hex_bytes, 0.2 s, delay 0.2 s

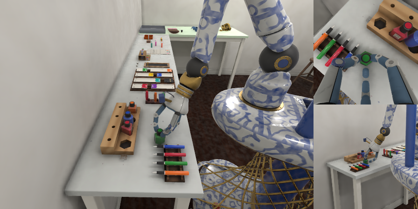R 27 424 451, -45 83 -33, -19 28 94, 30, tips 0 -18 147, 16 10 148, -27 16 146. Base. Camera 471, 1 56 83, 100 -2 0

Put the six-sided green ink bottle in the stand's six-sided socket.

8A07BC75B7F1808816E45800800800800800800800800800800800800
